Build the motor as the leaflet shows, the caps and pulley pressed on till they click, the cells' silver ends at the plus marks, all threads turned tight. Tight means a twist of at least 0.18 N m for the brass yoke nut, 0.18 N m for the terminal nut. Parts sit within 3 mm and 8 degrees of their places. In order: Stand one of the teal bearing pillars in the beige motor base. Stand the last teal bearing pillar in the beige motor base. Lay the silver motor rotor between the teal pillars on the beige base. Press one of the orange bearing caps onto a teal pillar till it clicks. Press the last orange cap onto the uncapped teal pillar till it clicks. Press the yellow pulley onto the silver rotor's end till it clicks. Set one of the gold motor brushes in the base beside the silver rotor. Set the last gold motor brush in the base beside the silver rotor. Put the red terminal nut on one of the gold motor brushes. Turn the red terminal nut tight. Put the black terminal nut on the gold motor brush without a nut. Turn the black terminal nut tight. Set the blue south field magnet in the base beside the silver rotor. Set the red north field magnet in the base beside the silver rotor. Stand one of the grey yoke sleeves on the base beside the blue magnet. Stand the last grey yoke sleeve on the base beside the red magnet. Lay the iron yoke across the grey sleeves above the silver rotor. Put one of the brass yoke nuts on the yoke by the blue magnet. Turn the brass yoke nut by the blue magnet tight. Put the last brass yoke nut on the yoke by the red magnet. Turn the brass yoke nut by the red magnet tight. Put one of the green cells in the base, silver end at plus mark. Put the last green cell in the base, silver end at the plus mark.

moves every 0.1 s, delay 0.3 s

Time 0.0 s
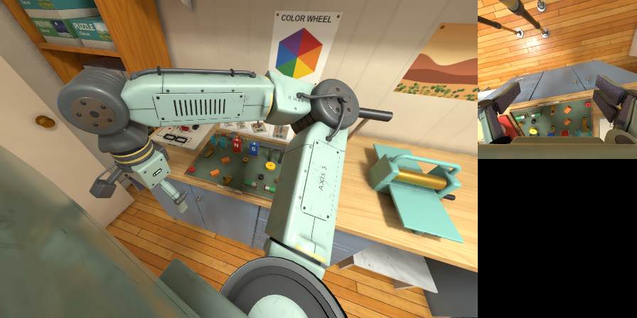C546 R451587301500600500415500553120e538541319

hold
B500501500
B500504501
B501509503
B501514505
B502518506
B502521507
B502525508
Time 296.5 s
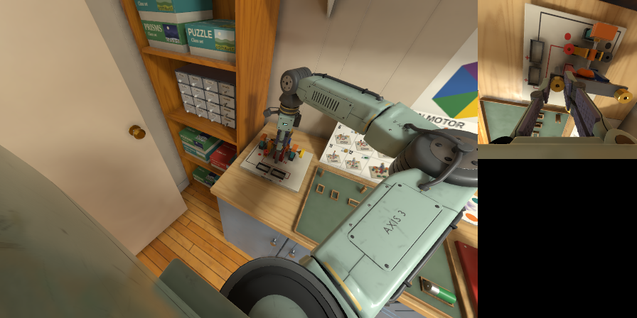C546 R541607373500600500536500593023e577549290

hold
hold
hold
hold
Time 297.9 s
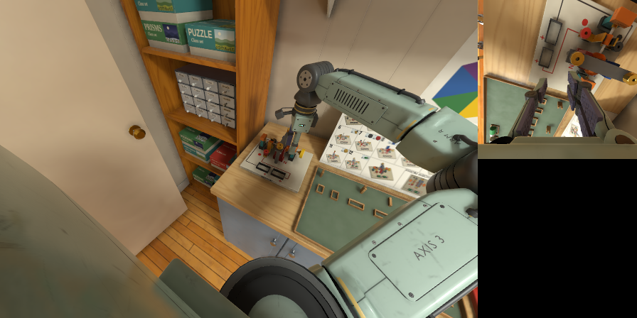C546 R552600356500600501515499599041e586547268

R537507445499480500500e509516440
R537511446499479500511e504517440
R537516446499479500500e500521442
R537519446499479500500e497527442
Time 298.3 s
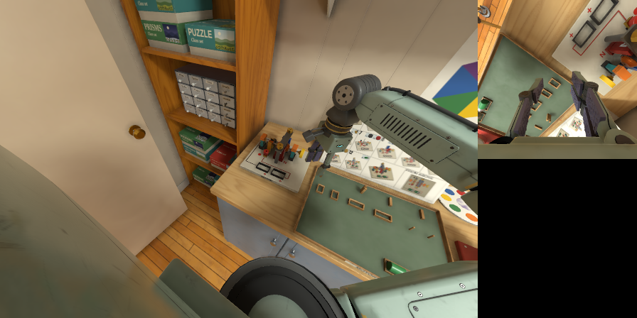C546 R568601332500600501484499599056e592554242

R536521447499480500500e492525445
R536523447499480500500
R537524446499479499500e482519447
R536522447499480499500e477504450
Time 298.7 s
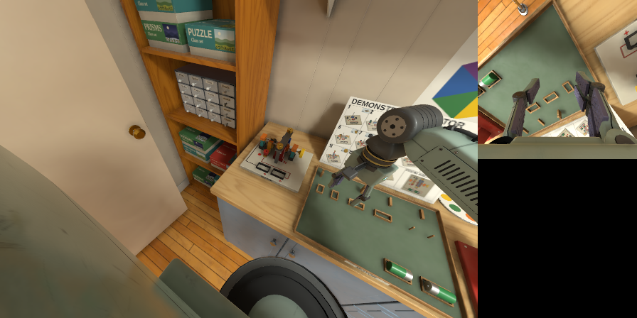C546 R583608309499600501455499589064e590564216

R536521447499480500500e476505455
R535519449499480500500e478512463
R528515459500484499500e482514473
R521510470500488499500e487510482
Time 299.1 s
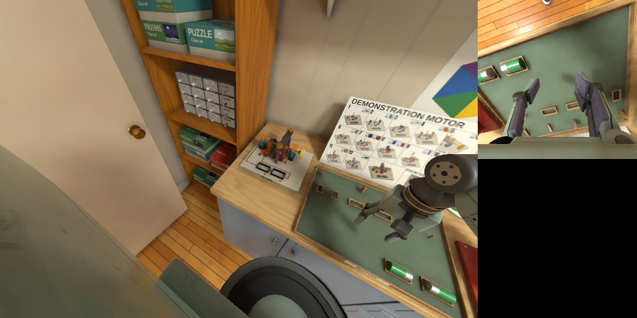C546 R599618285500600500430499571064e581570194

R510505485499494500500e494502492
R504503495499498500500e498499497
hold
R500500500
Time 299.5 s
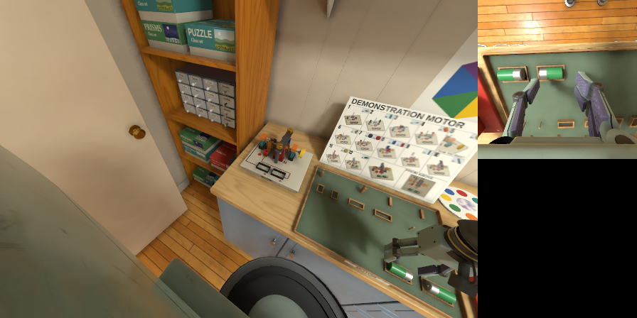C546 R609624269500600501416499555064e575574186

hold
hold
hold
hold
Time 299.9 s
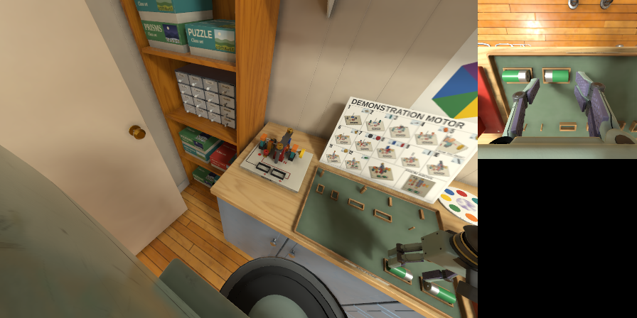C546 R610624268500600500416500554064e574574185

hold
R500502500
R500505500
R500510499
R500513499500499499500
R500512500
R500509500500500500500
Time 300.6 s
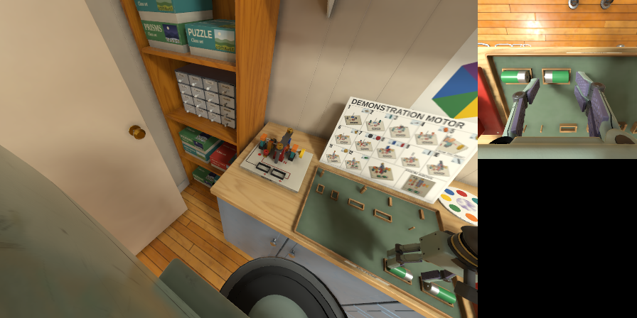C546 R610627268500600500416500554064e574575185

R500505500
hold
hold
R500500500500500500472
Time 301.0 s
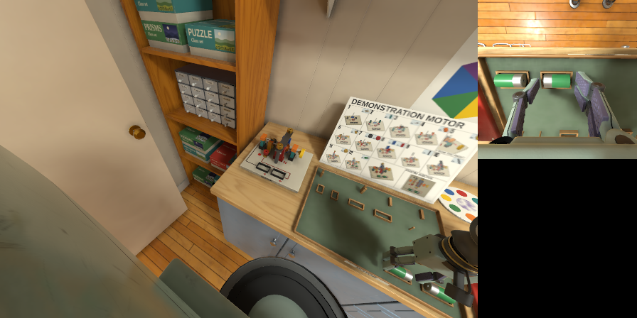C546 R609631268500600500416500554064e574578185

hold
hold
hold
hold
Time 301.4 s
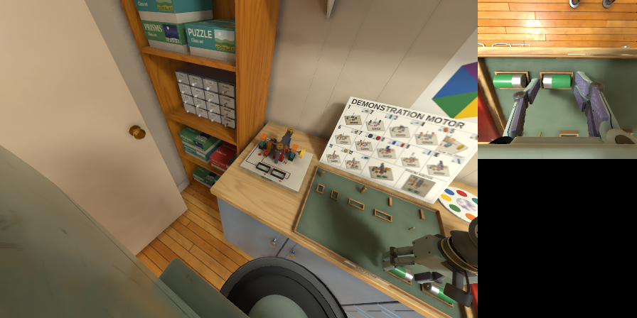C546 R609631268500600500416500554052e574578185

hold
hold
hold
hold
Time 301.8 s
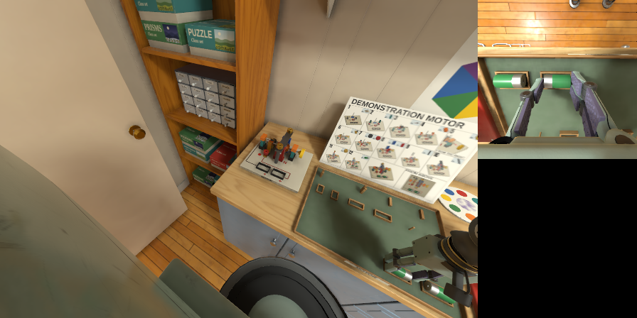C546 R609631268500600500416500554047e574578185

hold
R500492501
R497484503
R488476513
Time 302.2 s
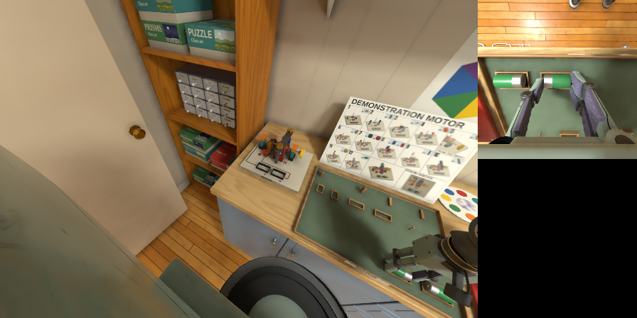C546 R609631268500600500416500554047e574578185

R478474524
R468481536e516486523
R461494543e519489530
R458499547e521491536
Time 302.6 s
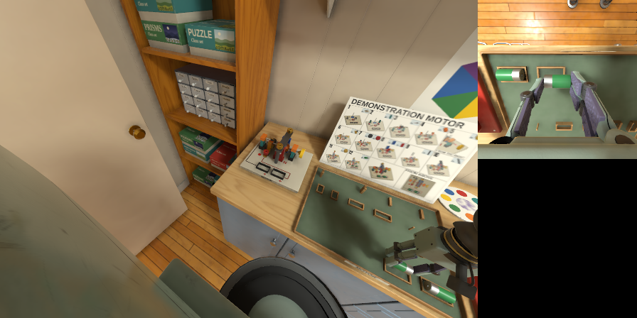C546 R603620276501600500416501554047e577573188

R456500549e522493542
R458500547e520492546
R457500547e518492551
R457500547e515492556
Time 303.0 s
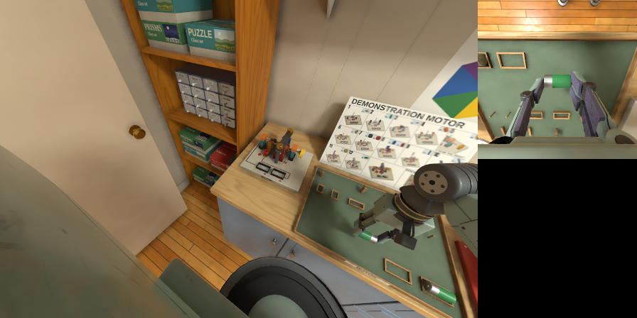C546 R585620296501600499416501554047e586569204

R457500547e512494558
R457500549e508494562
R458500548e503494562
R457500547e498494563
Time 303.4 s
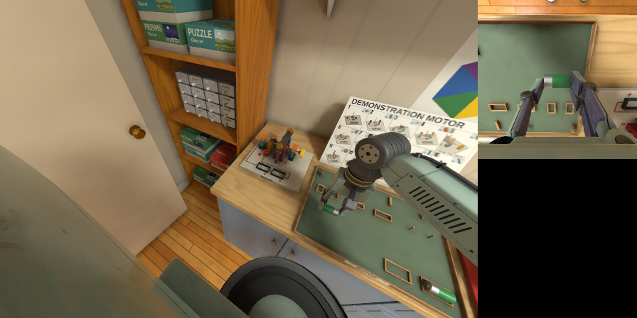C546 R568620315500600499416501554047e593565229

R457500547e493495563
R458499548e488497563
R458500547e483497561
R457500548e479498559
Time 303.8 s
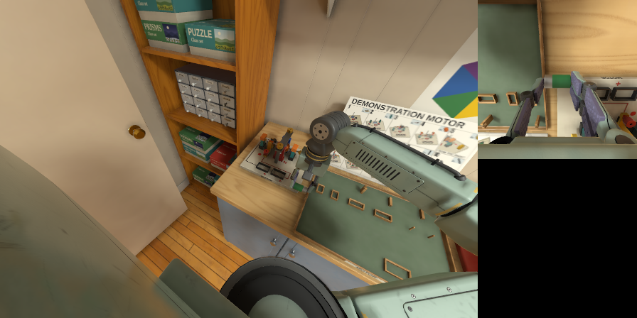C546 R548620339500600499416501554047e593562257

R460500545e476499554
R467502537501499500500e478499542
R477504527
R488504515
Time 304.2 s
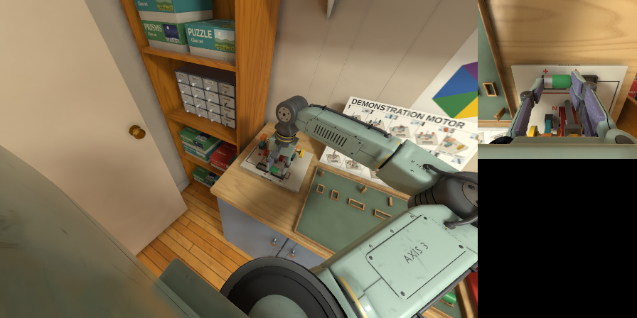C546 R530620359500600499416501554047e584561284

R497504505
hold
R501501500
hold
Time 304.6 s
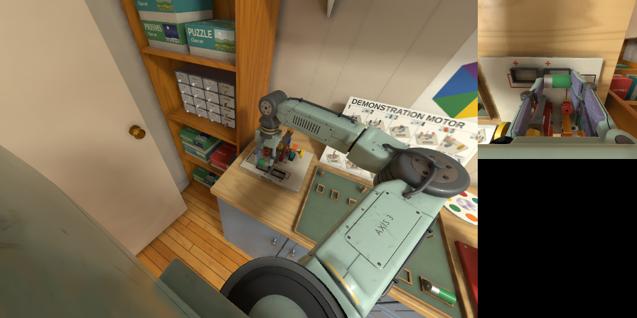C546 R525622364500600500415500553047e579562292

R500500500
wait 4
R500501499
R500503499
R500505499
R500505500
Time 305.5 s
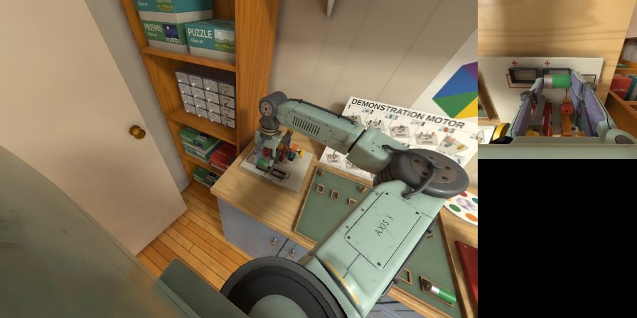C546 R525622364500600500415500553047e580562292

R500505500
R500505500
R500505500
R500505500
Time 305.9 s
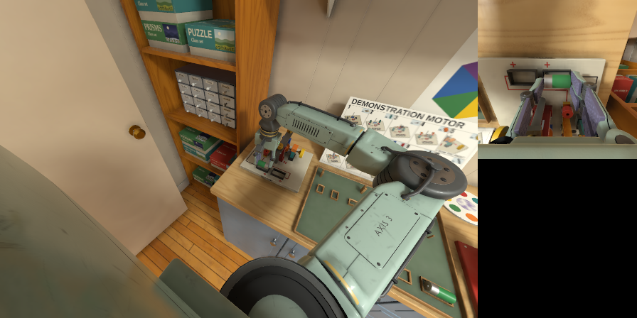C546 R525624364500600500415500553047e580563292

R500505500
R500504500
hold
hold
